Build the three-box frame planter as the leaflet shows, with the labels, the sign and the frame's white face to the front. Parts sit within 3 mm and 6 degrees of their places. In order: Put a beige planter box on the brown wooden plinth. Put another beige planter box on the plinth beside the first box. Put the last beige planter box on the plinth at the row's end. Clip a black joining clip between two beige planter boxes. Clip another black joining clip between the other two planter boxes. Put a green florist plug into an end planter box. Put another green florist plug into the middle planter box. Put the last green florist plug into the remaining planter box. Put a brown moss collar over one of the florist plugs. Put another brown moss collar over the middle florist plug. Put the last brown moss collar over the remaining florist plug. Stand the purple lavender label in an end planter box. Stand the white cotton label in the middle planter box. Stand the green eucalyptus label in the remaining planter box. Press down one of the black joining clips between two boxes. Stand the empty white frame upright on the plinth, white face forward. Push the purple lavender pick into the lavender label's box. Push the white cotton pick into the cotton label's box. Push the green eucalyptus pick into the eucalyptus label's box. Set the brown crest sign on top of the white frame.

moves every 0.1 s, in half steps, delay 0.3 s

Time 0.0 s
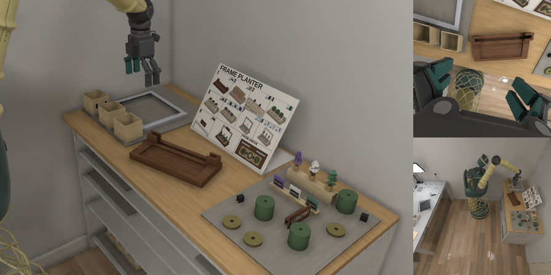C532 R456648576500600501563500423112e406530485

hold
B505500500
B517500500
B531500500
B543500500
B551500500
B554500499
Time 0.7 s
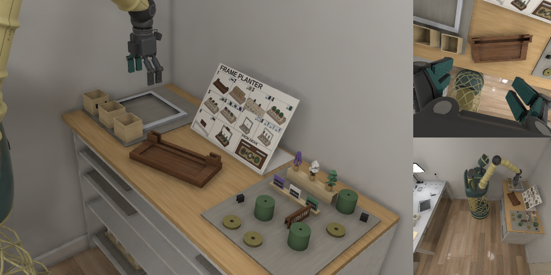C532 R460647578500600501563500422112e409529487

B551500499
B543500500
B531500500
B516500500
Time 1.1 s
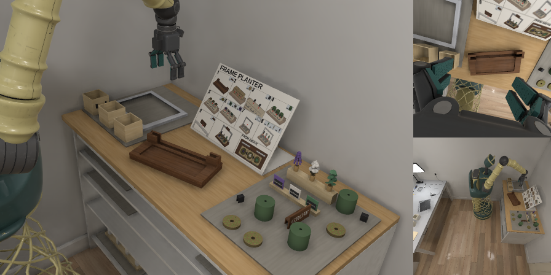C532 R478648593500600500563500422112e425530501

hold
hold
hold
hold
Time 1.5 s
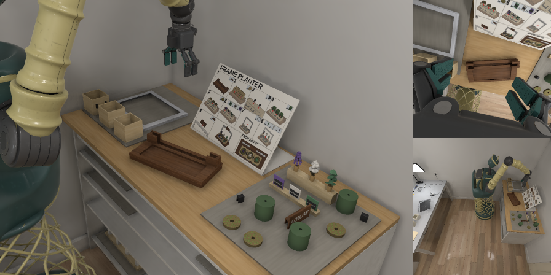C532 R487648600500600500563500422112e436530509

hold
hold
hold
hold
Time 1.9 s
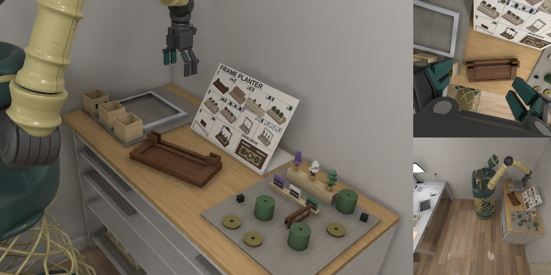C532 R486648600500600500563500422112e436530509

hold
R490488501
R479482504
R462502510500498500500
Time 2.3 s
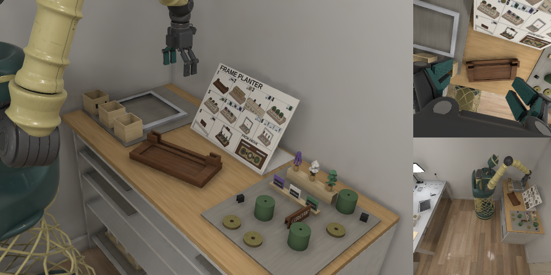C532 R486648600500600500563500422112e436530509

R446532514500496500490
R435556517
R429568517500498500500
R427570517500496500500
